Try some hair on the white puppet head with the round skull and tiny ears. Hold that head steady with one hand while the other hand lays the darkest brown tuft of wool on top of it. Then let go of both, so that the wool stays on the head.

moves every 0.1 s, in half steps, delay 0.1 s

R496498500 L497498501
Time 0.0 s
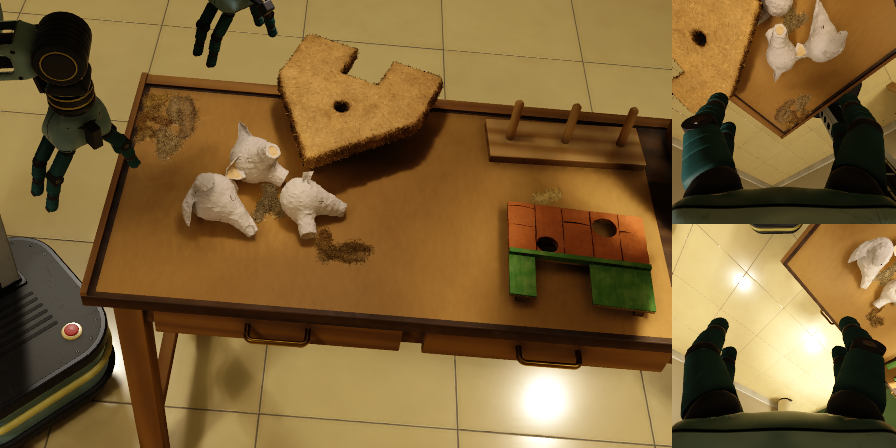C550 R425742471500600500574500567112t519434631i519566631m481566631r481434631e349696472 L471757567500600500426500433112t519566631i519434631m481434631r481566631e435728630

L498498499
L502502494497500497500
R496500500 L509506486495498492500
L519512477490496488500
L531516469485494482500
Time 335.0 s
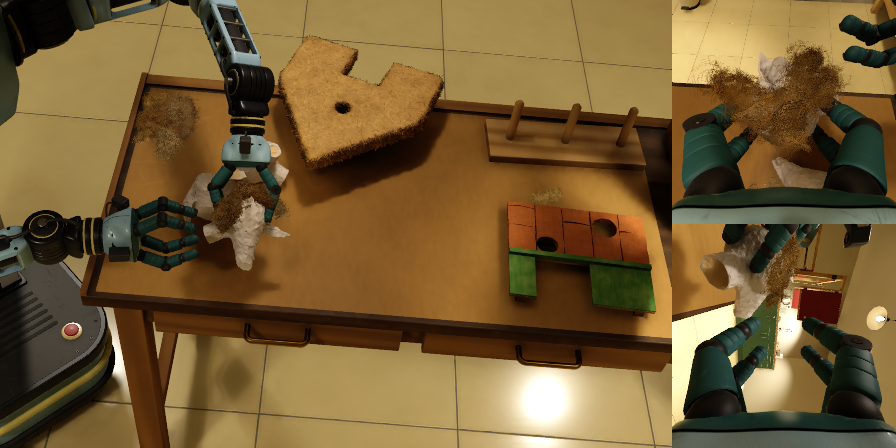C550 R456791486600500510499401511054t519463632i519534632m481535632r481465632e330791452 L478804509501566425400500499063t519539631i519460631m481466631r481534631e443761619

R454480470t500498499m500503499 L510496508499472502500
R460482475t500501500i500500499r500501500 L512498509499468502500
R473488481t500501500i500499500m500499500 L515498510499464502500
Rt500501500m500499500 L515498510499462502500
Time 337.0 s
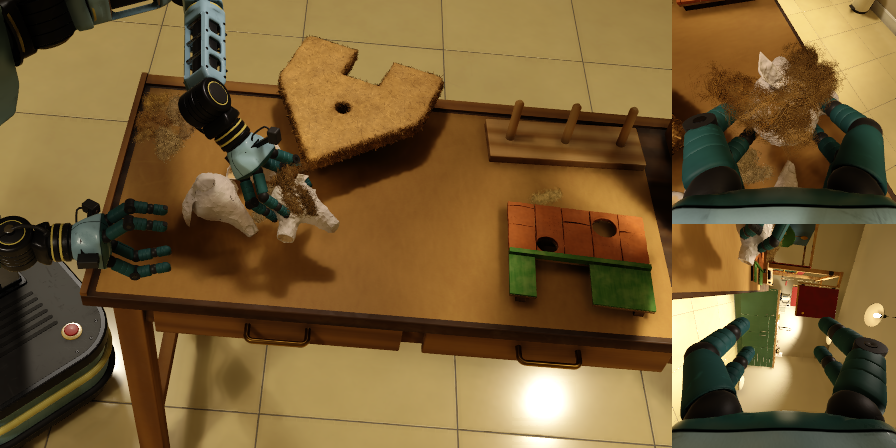C550 R447787479599500510499401511071t519457631i519544631m481544631r481457631e321788445 L496806520567565465458495409063t519539631i519460631m481466631r481534631e446758614

L511518517502462501500
L511520517502464501500
L509520516502466501500
L507520515503468499500
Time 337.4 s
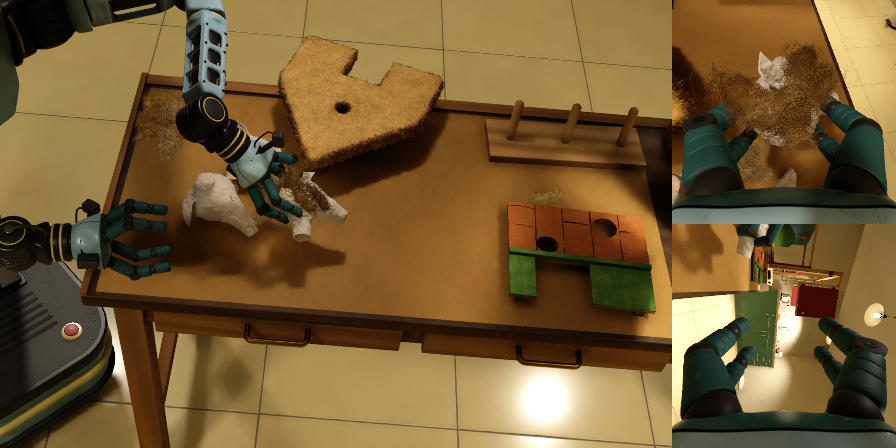C550 R447787479599500510499401511071t519457631i519544631m481544631r481457631e321788445 L499809523573566480478495403063t519539631i519460631m481466631r481534631e448757608

L507522515503470499500
L505524515503472499500e510492463
L503526516502476501500
L501524513502478501500
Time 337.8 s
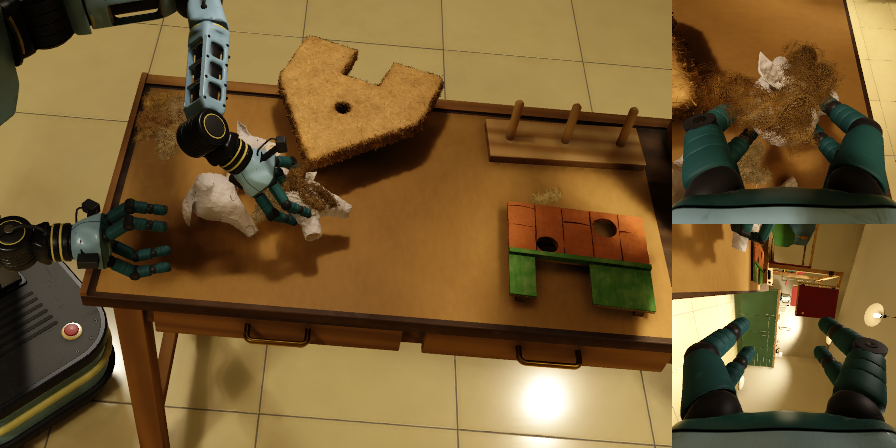C550 R447787479599500510499401511071t519457631i519544631m481544631r481457631e321788445 L501814526575566497498497400063t519539631i519460631m481466631r481534631e450756601

L500524511502482501500
L499524508502486501500
L498524506502488501500
L498522506504490501500
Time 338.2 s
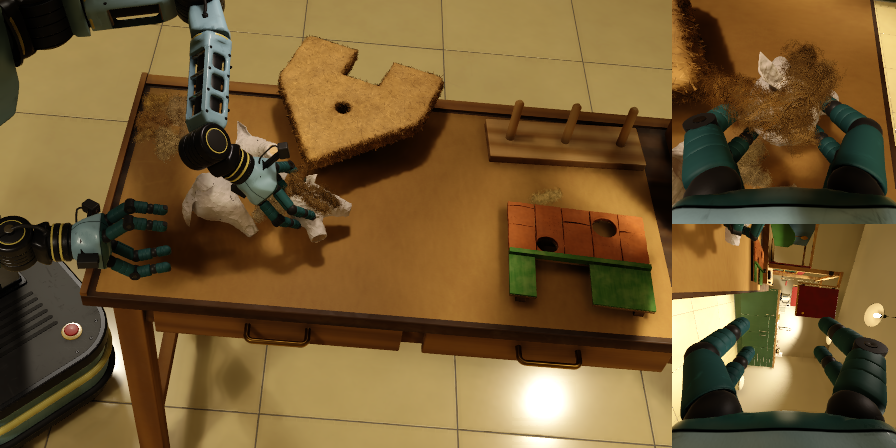C550 R447787479599500510499401511071t519457631i519544631m481544631r481457631e321788445 L501819528575566506510498401063t519539631i519460631m481466631r481534631e451756597

L499518504
L499516504504498501500
L499514504504500501500
L497512503506500502500
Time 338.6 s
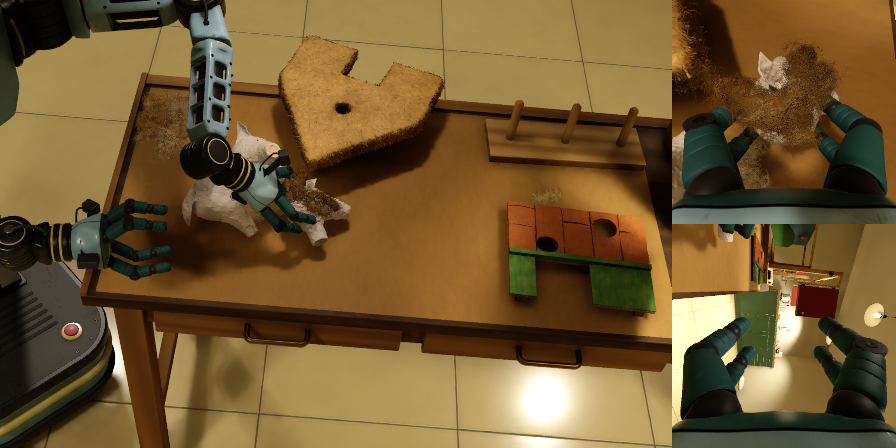C550 R447787479599500510499401511071t519457631i519544631m481544631r481457631e321788445 L501822529574566510514499401063t519539631i519460631m481466631r481534631e452757594

L496510500
L496508500
L497506501
L499504502
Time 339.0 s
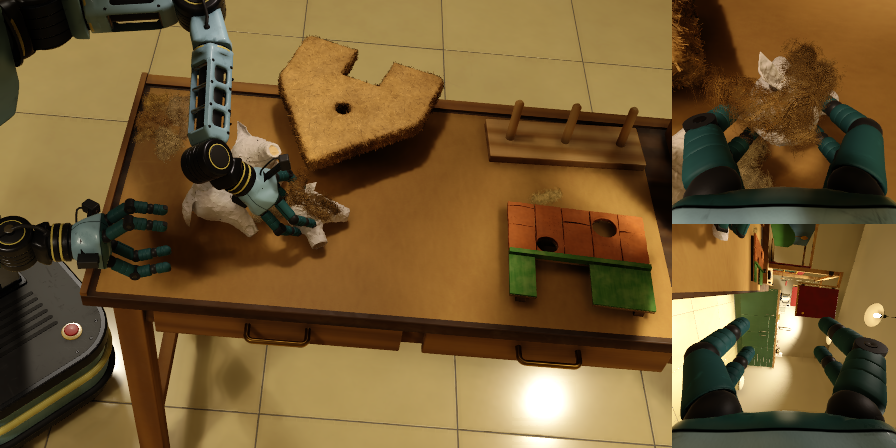C550 R447787479599500510499401511071t519457631i519544631m481544631r481457631e321788445 L501825530573567512514502401063t519539631i519460631m481466631r481534631e452757593

L499502502
L497502501
hold
hold
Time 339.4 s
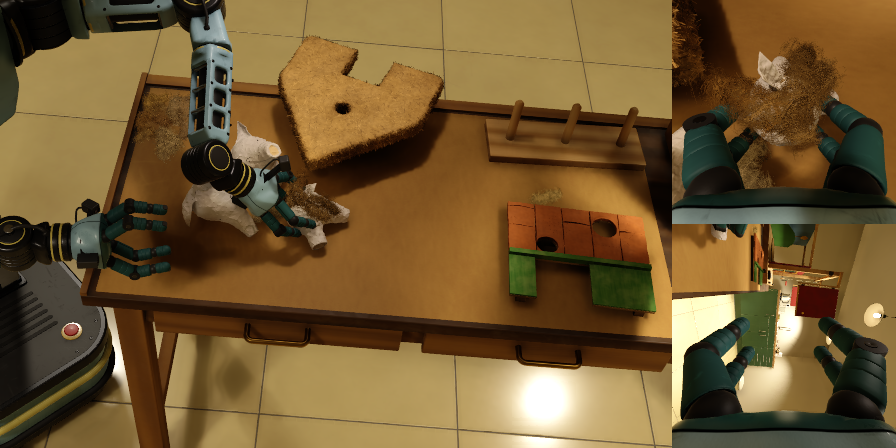C550 R447787479599500510499401511071t519457631i519544631m481544631r481457631e321788445 L501826530573567512514502401063t519539631i519460631m481466631r481534631e452758593

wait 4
R500498500
hold
hold
hold
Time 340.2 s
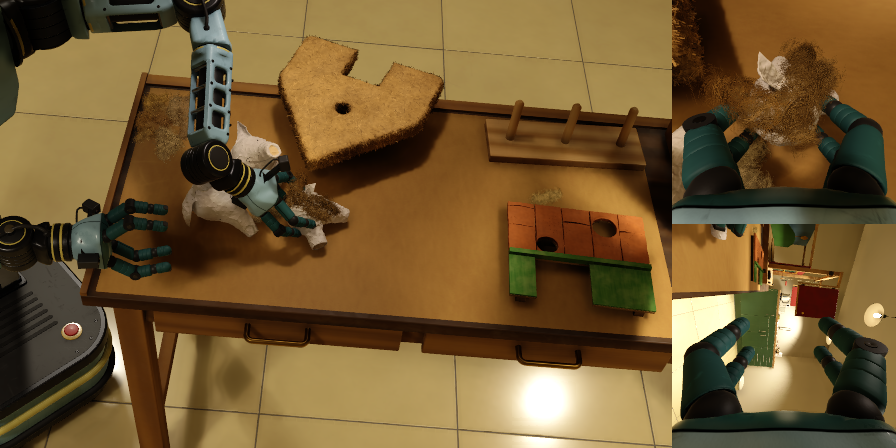C550 R447787479599500510499401511071t519457631i519544631m481544631r481457631e321788445 L501826530574567512514501401063t520539631i519460631m481466631r481534631e452758593

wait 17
L497502501
hold
L497504501
Li500517498m500510499r500489498
L500504500
L500504500502500501500
hold
hold
Lt499491500m501510499r501490499
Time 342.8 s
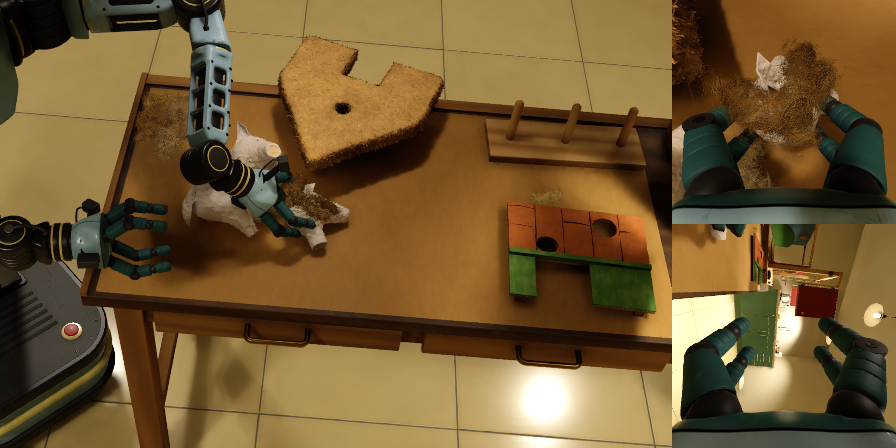C550 R447787479599500510499401511071t519457631i519544631m481544631r481457631e321788445 L501826530574566511514501401063t520539631i519459631m481466631r481533631e452758593

Li501517499m501509499r501491499
Lm501509499r501491499
Li501517498m501510498r501490498
Lt499490499i501518498m501511498r501489498
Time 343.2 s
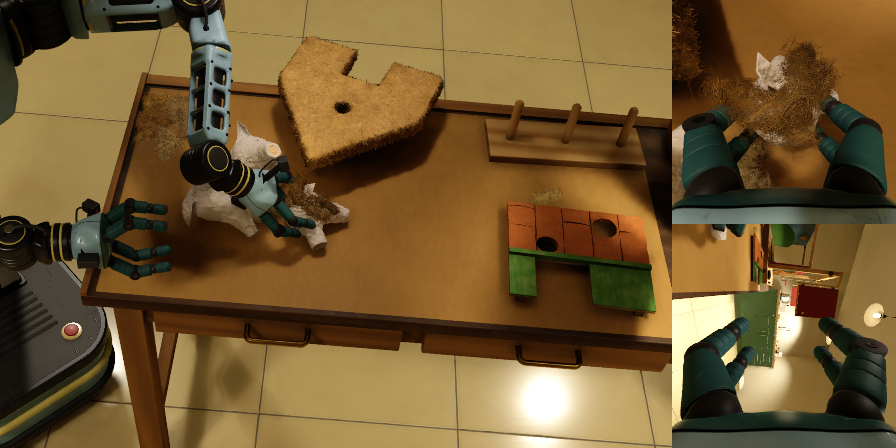C550 R447787479599500510499401511071t519457631i519544631m481544631r481457631e321788445 L501826530574566511514501401063t520539631i519459631m481466631r481534631e452758593

Li501518498m501511498r501489498
Lt499491500i501516499m501509499r501491499
Lt499492500i501514499m501507499r501493499
Lt499493500i501513499m501506499r501494499
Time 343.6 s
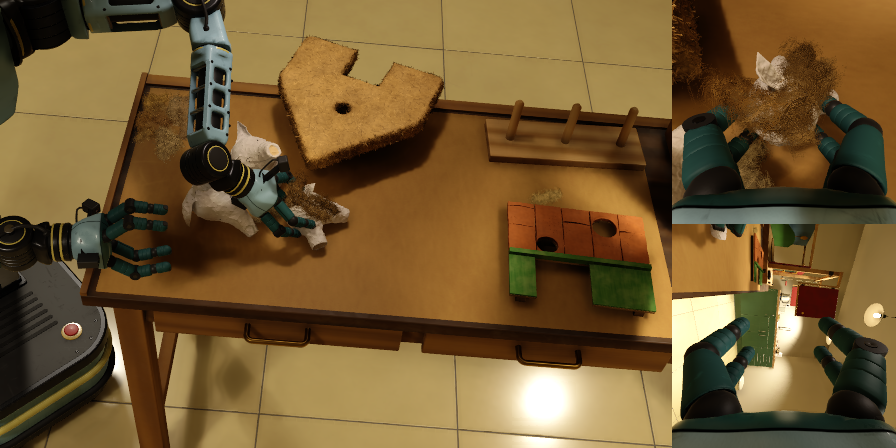C550 R447787479599500510499401511071t519457631i519544631m481544631r481457631e321788445 L501826530574566511514501401063t520539631i519459631m481466631r481533631e452758593

Lt499494500i501512499m501505499r501495499
Li501512499m501504500r501495500
Li501511499m501504500r501496500
Lt499494500i501511499m501504500r501496500
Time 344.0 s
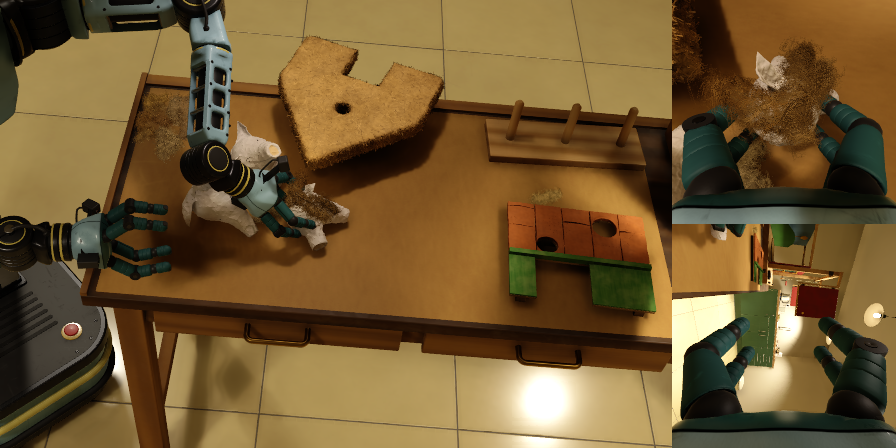C550 R447787479599500510499401511071t519457631i519544631m481544631r481457631e321788445 L501826530574566511514501401064t520539631i519459631m481466631r481534631e452758593

Li501511499m501504499r501496499
Lt499495500i501511499m501504499r501496499
Li501511499m501504499r501496499
Li501511500m501504500r501496500
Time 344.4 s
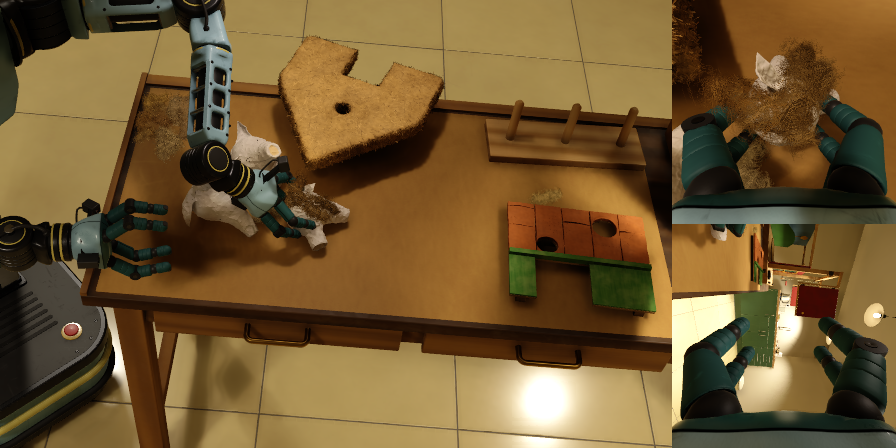C550 R447787479599500510499401511071t519457631i519544631m481544631r481457631e321788445 L501826530574566511514501401065t520539631i519458631m481465631r481534631e452758593

hold
hold
hold
hold
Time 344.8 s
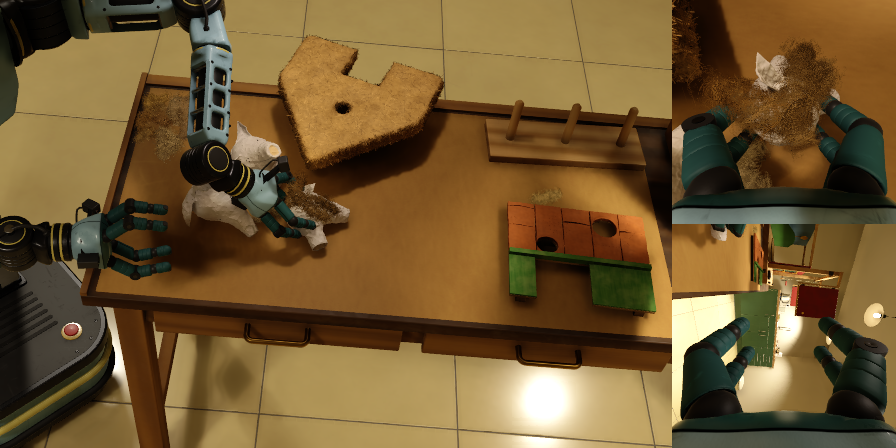C550 R447787479599500510499401511071t519457631i519544631m481544631r481457631e321788445 L501826530574566511514501401065t520540631i519458631m481465631r481535631e452758593

hold
hold
hold
Li501511499m501504499r501496499
Li501511499m501504499r501496499
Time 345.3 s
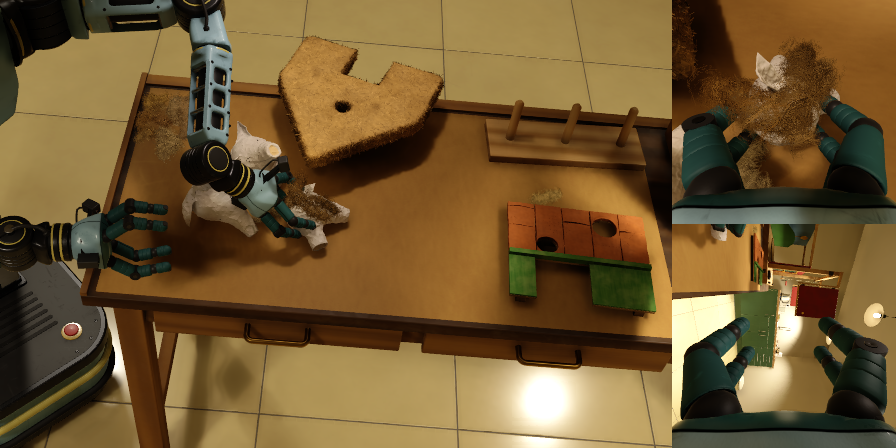C550 R447787479599500510499401511071t519457631i519544631m481544631r481457631e321788445 L501826530574566511514501401065t520540631i519458631m481465631r481535631e452758593

Li501511499m501504499r501496499
Li501511500m501504500r501496500
Li501511500m501504500r501496500
Li501511500m501504500r501496500
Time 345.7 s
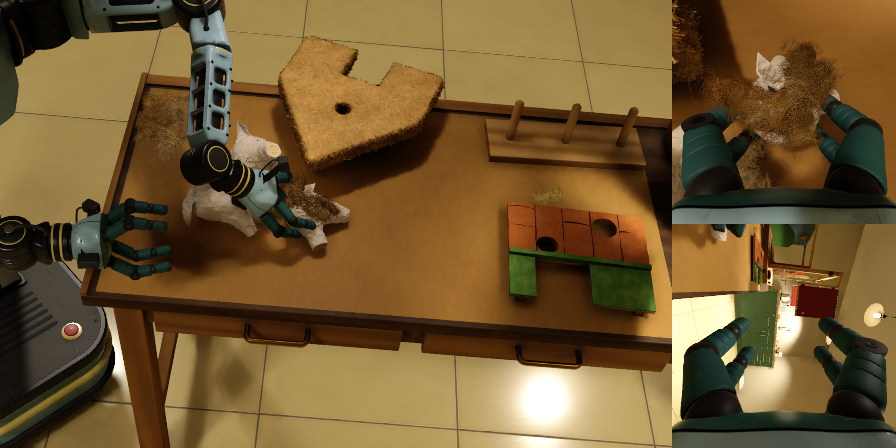C550 R447787479599500510499401511071t519457631i519544631m481544631r481457631e321788445 L501826530574566511514501401065t520540631i519458631m481465631r481535631e452758593

L497500501i501511500m501504500r501496500
Li501511499m501504499r501496499
Li501511499m501504499r501496499
Li501511499m501504499r501496499
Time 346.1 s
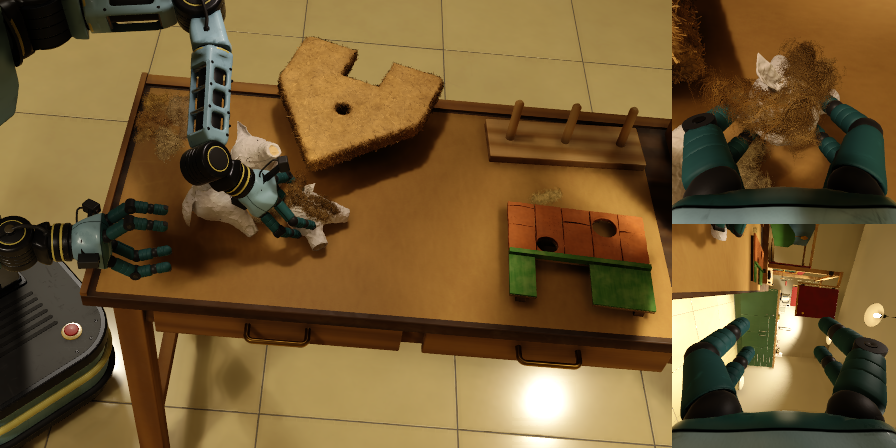C550 R447787479599500510499401511071t519457631i519544631m481544631r481457631e321788445 L501826530574566512514501401065t520540631i519459631m481465631r481535631e452758593

Li501510500m501503500r501496500
Li501510500m501503500r501496500
Li501510500m501503500r501496500
Li501510500m501503500r501496500
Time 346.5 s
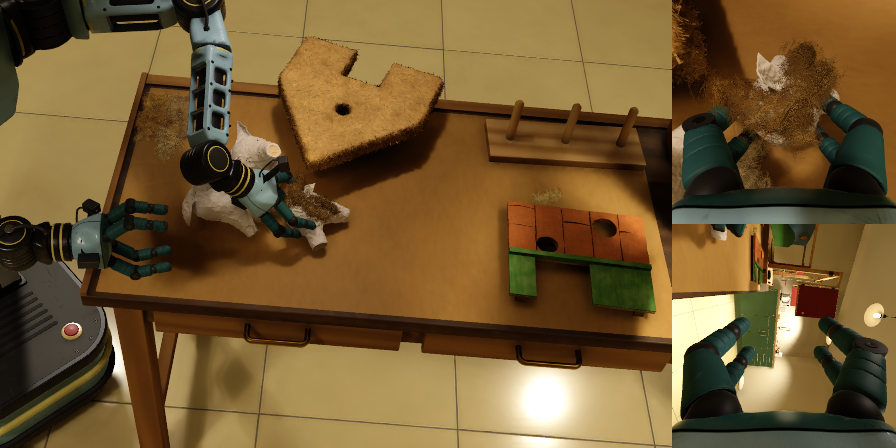C550 R447787479599500510499401511071t519457631i519544631m481544631r481457631e321788445 L501826530574566512514501401065t520540631i519459631m481465631r481535631e452758593

Li501510499m501503500r501496499
Lt499496500i501507500m501502500r501497500
Lt500499500i500502500m500501500r500499500
Lt500502500i500498500m500498500r500502500
Lt500504500i500496500m500496500r500504500
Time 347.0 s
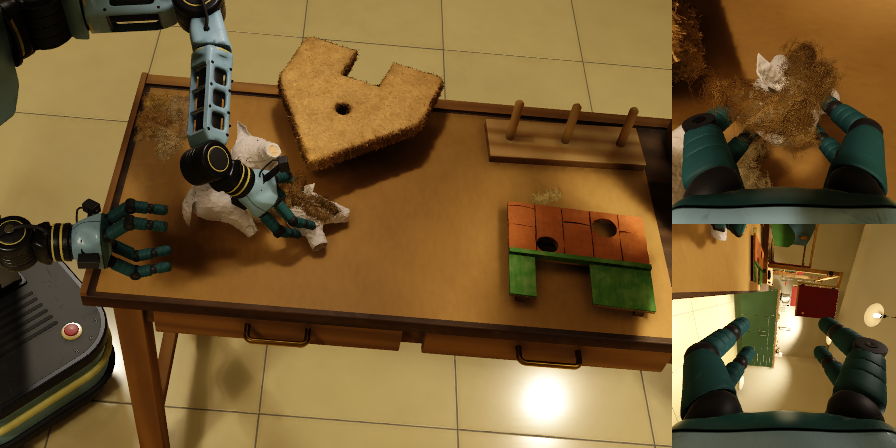C550 R447787479599500510499401511071t519457631i519544631m481544631r481457631e321788445 L501826530574567512514501401066t520540631i519458631m481465631r481535631e452758593

Lt500507500i500493500m500491500r500509500
L498498499t499510500i500491500m500487500r500512500
Li500495500m500490500
Lt499502500i500500499
